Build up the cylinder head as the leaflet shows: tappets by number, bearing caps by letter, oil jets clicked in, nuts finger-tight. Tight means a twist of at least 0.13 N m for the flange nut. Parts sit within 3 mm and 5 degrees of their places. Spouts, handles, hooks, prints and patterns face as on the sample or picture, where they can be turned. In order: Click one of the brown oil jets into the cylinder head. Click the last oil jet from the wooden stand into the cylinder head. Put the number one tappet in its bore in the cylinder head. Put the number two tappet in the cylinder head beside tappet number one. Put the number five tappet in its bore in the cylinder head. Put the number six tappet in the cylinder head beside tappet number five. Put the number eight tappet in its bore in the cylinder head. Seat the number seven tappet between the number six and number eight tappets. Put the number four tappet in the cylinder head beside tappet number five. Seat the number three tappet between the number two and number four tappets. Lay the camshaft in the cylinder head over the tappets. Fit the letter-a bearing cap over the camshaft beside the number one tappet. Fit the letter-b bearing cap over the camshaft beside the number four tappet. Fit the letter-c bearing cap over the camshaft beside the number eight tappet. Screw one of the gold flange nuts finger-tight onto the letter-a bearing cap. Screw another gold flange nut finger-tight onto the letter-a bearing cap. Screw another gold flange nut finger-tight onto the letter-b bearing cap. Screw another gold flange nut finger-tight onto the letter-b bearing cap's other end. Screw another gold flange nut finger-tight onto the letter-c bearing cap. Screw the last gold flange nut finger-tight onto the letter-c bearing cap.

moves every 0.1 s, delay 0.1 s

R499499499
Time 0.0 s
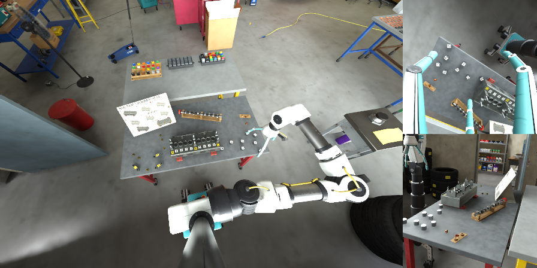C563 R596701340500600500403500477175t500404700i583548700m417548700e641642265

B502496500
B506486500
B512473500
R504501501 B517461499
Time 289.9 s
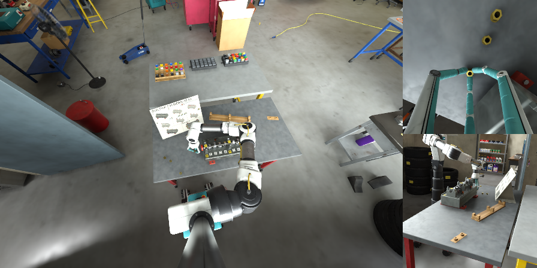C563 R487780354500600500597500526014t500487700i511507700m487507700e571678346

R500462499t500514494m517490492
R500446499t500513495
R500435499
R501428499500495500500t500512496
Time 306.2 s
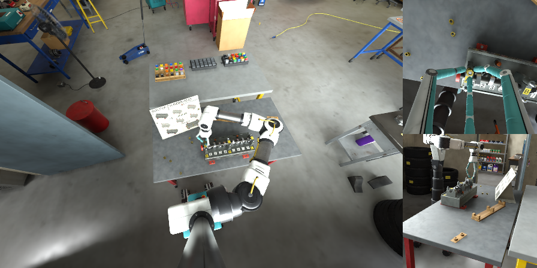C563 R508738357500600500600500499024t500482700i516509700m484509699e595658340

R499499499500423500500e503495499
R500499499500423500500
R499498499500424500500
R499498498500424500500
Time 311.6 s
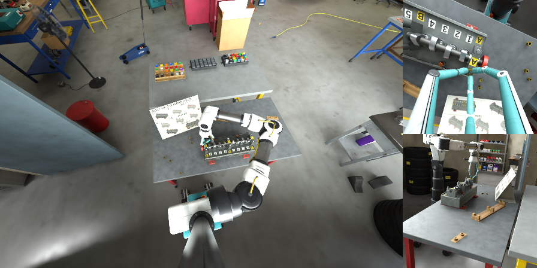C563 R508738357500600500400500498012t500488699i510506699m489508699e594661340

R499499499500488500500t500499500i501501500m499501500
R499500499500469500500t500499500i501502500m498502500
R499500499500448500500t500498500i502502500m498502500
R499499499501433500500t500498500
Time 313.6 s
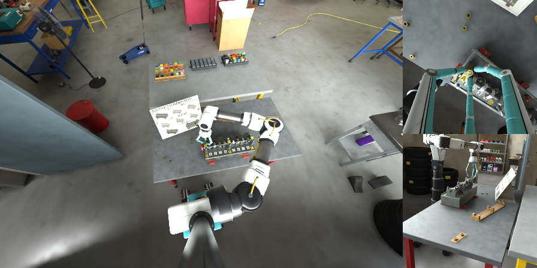C563 R508738357500600500591500541025t500482699i516510700m484510700e594657340

R499498499500424500500
R499498499500423500500
R499499498500423500500
R499499499500423500500
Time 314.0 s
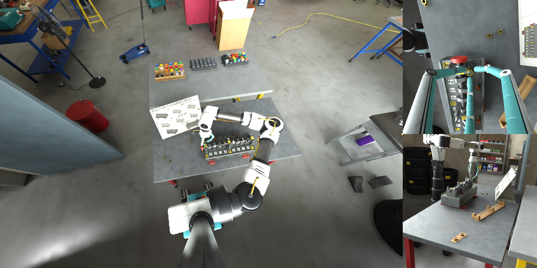C563 R508737357500600500528500596025t500482699i516510700m484510700e594656340

R499499499500428500500
R499499499500448500500e504499498
R499499499500471500500
hold
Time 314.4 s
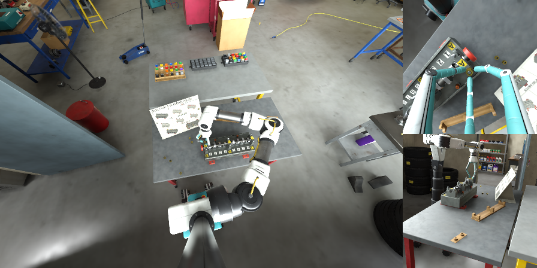C563 R508738357500600500450500587025t500482699i516510700m484510700e594656340

hold
hold
hold
R500499498500499500500t500504501i495497500m504497500
R500499498500497500500
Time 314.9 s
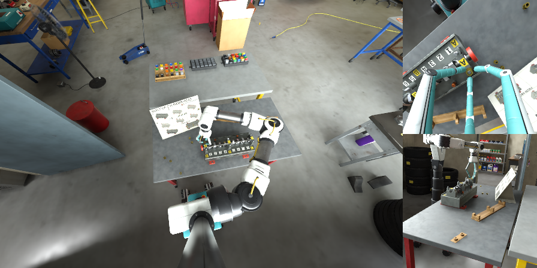C563 R508738357500600500442500581025t500482699i516510700m484510700e594657340

R499499498500498500500t500504500i495497500m504497500
Rt500506500i495497500m505497500
R499499499500502500500t500506500i499499500
R499499499500504500500t500504499i495497498m505498498
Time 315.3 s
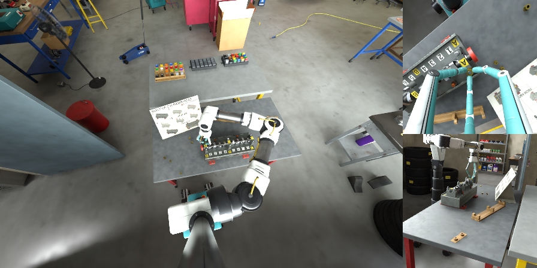C563 R508738357500600500440500580015t500486700i511507700m488507700e594657340

R499499499500510500500t500509495i488493494m512493494
R499499499500519500500t500514493i480488491m519489491
R499499498500538500500t500515494i480489491
R499498498500555500500m518489492e501500499
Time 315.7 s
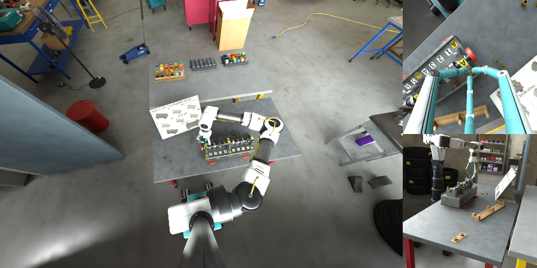C563 R508738357500600500448500586012t500487699i511506699m489506699e594657340

R499498498500568500500
R499498498500573500500m518488492
R499498498500575500500
R499499498500575499500e502501499
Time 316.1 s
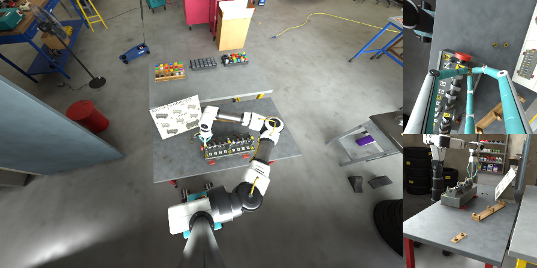C563 R508738357500600500514500599012t500488699i510506699m489507699e595657340

R499499498500575499500
R499499498500575499500
R499499498500575500500
R499498498500575500500e504501498
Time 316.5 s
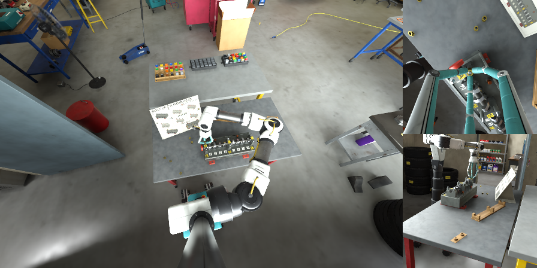C563 R508738357500600500584500554012t500488699i511506699m490507699e594658340

R499499498500575500500
R499499498500575500500
R499499498500575500500
R499499498500575499500i479491491m517487492
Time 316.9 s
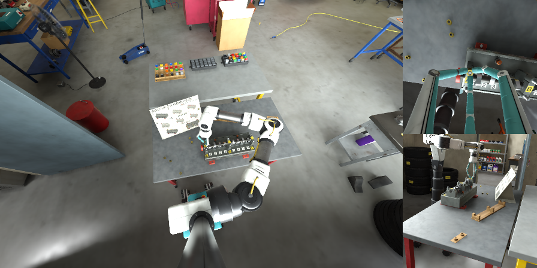C563 R508738357500600500596500473012t500488699i511506699m490507699e595658339

R499499498500575499500e502501499
R499499498500575499500
R499499498500576500500
R499499498500576500500
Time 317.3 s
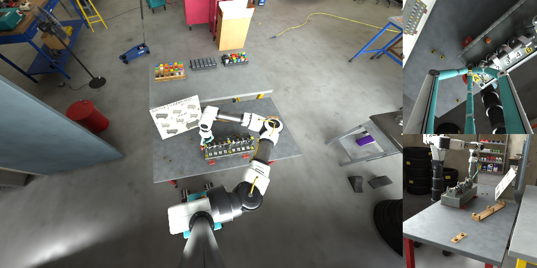C563 R508738357500600500543500410012t500488699i510506699m489506699e595659339

R498499498500575500500
R498499499500575499500e502502499
R498499499500575499500
R498499499500575500500
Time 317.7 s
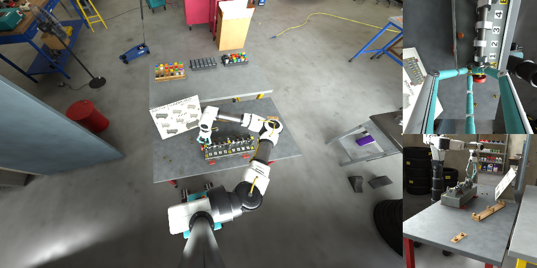C563 R508738357500600499459500409012t500488699i510506699m489506699e594660339

R499499499501575500500
R499499499501571500500
R499499499500552500500e501500499
R499499499500529500500
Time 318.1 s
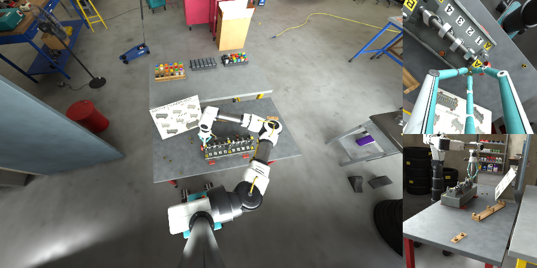C563 R508739357500600500405500470012t500488699i510506699m489506699e594661339

hold
hold
hold
hold
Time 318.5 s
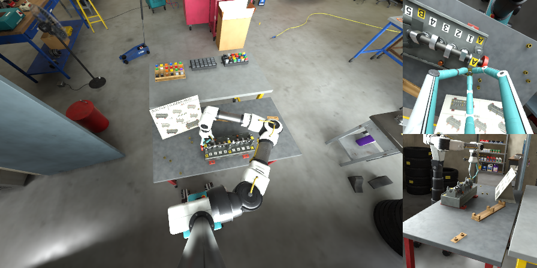C563 R508738357500600500400500495012t500488699i510506699m489506699e595660339

R499499499500499500500t500507498i490495497m509494497
R499499499500498500500t500499500i500500501m500500501
R499499499500494500500i501500500m499500500
R499499499500488500500t500499500i501501500m499501500
R499499499500468500500t500499500i501501499m498501499
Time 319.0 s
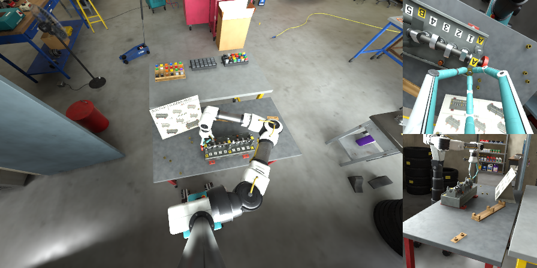C563 R508738357500600500400500492015t500486699i511507700m488506700e595660339

R499499499500447500500t500498499i502501499
R499499498500431500500t500497500i502501500m498501500
R499499498500425500500t500497500i502501500m498501500
R499499498501423500500t500499500e501497499
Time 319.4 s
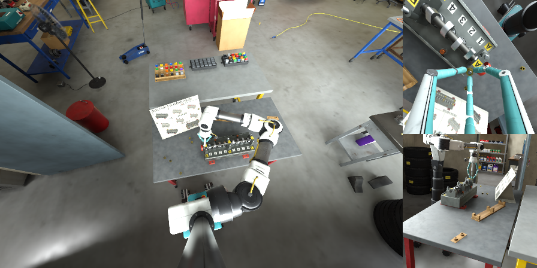C563 R508738357500600499416499446020t500483699i513508699m486507699e595660339

R499499499501422500500i502501500m499501500
R499498499501421500500
R499499499500421500500
R499498499500422500500t500499501i501500500e502497499
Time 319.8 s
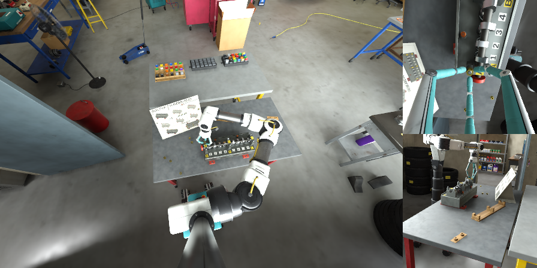C563 R508738357500600500488500401023t500482699i515509699m484508699e595660340

R499499499500422500500
R499498499500422500500m499501500
R499499498500421500500e503496499
R500499499500421500500
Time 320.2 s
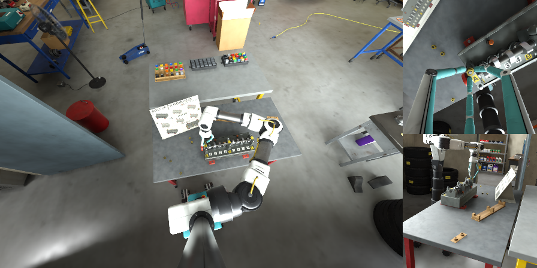C563 R508739357500600500570500428024t500481700i516509699m484509699e594659340

R500499499500426500500
R499498498500447500500
R499498498500470500500
hold
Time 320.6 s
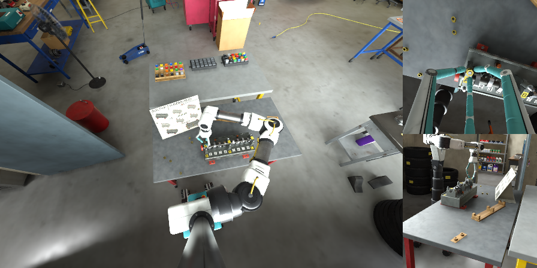C563 R508738357500600500600500502025t500481700i516509699m484509699e594658340

R499499499
hold
hold
R499499499500504500500t500506500i496497500m504498500
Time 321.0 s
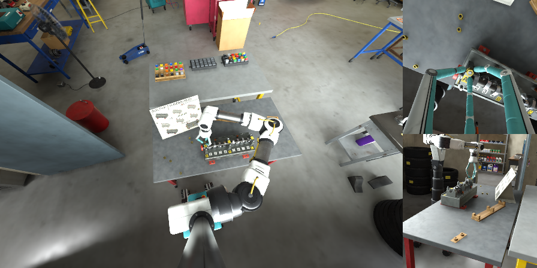C563 R508738357500600500599500513025t500481700i516509699m484509699e594658340

R499499499500507500500
R499499499500507500500t500506500i496497500m504498500
R500499499500506500500t500506500i496498500m504498500
R500499499500504500500t500501500i499500500m504498500
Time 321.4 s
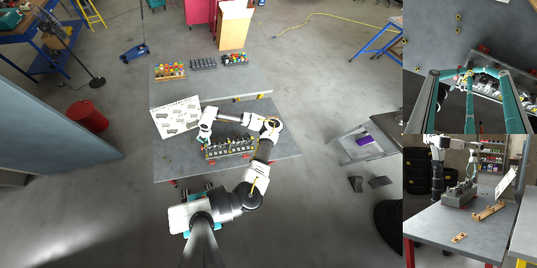C563 R508738357500600499600500507016t500487700i513507700m487508699e594658340

R500499499501505500500t500504499i496498499m503498499
R500499499501510500500t500511496i487493495m511493495
R500499499500518500500t500515494i483490493m515491493
R500499499500529500500i484491493
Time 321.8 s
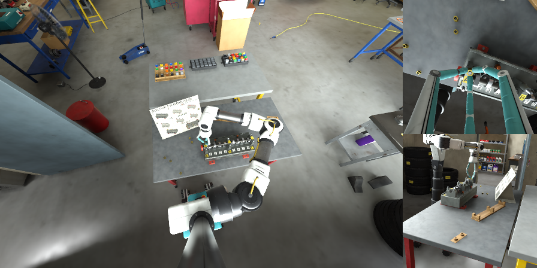C563 R508738357500600500600500498013t500488700i511506700m489507699e595658340

R500499499500538500500e504499498
R500500499500544500500t500515494i482490492m516489493
R500500499500547500500t500517494i480489491m518488492
R500500499500546500500t500518493i478488490m520487491
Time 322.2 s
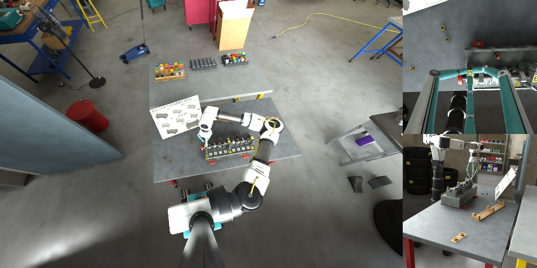C563 R509738357500600500591500457012t500489699i511506699m489507699e595658340

R499499498500544500500t500515494i481490492m517489492
R499499498500538500500t500513496i485492494m514490494
R499499498500533499500
R499499498500529499500
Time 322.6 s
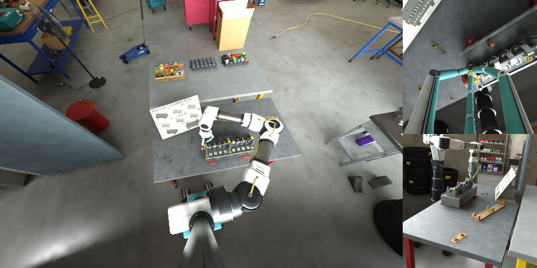C563 R508739357500600500560500420012t500489699i512505699m490507699e595659339

R499499499500527500500t500513495m513490494e502499499
R500499499500526500500t500514495i482493493m513489494
R500499499500526500500t500516494i479493492m515487493
R500499498500527500500t500517493i477492490m517485491
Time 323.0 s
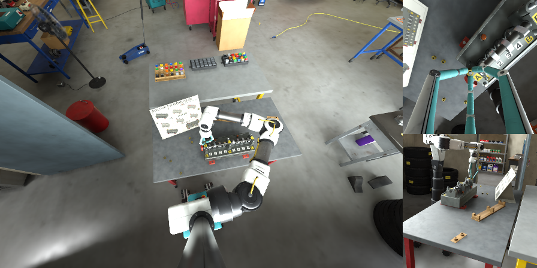C563 R508738357500600500533500406012t500489699i512504699m490508699e595659340

R500499498500527500500t500518493i476491490m518484491
R500499498500525500500m517483491
R500499498500521500500i475492490
R500499498500516499500
